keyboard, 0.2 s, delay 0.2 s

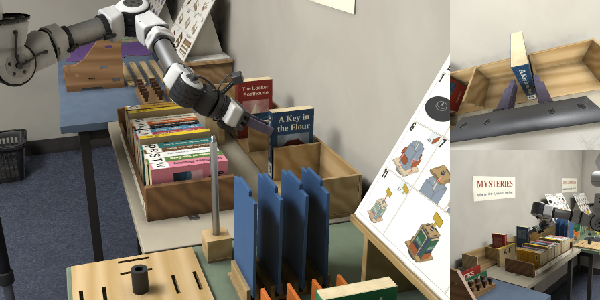R 87 492 1387, 83 50 23, 26 0 -96, 35. Base. Camera 630, -1 37 93, 100 2 0

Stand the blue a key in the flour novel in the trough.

> d1 f1 w1 x4
